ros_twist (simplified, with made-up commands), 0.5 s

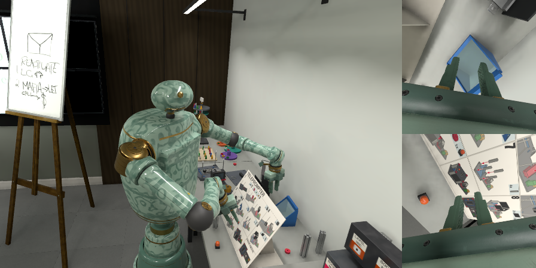R 350 77 148, 43 25 -86, 75 43 50, 20. L 451 423 160, 8 1 -100, 48 87 5, 34. Base. Camera 648 -849 919, -44 83 -35, 88 48 4

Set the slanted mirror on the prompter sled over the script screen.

right_twist: {linear: {x: 0.000, y: 0.001, z: 0.000}, angular: {x: 0.00, y: 0.00, z: 0.00}}
right_gripper: {position: 0.020}
left_twist: {linear: {x: 0.000, y: 0.000, z: 0.000}, angular: {x: 0.00, y: 0.00, z: 0.00}}
left_gripper: {position: 0.034}
cmd_vel: {linear: {x: 0.023, y: -0.039}, angular: {z: -0.047}}
